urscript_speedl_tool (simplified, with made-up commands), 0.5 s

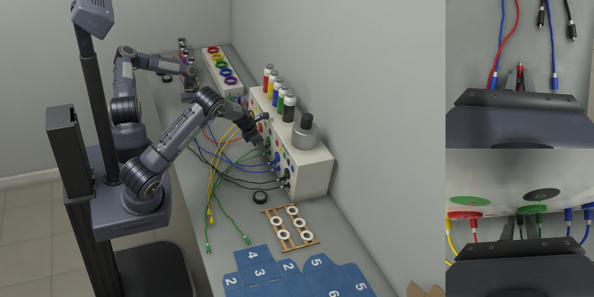R 174 1241 1481, 47 87 13, 28 0 -96, 24. L -135 1285 1764, 12 88 -46, -97 0 -26, 12. Base. Camera 1301, 0 65 76, 100 0 0

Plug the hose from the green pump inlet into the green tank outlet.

right: speedl(in_tool([-0.043, 0.033, -0.122, -0.19, -0.05, 0.36]), a=5)
right: rq_move(199)
left: speedl(in_tool([0.181, -0.023, -0.002, 0.13, 0.01, -0.26]), a=5)
left: rq_move(255)
set_base([0.000, 0.000, 0.000])
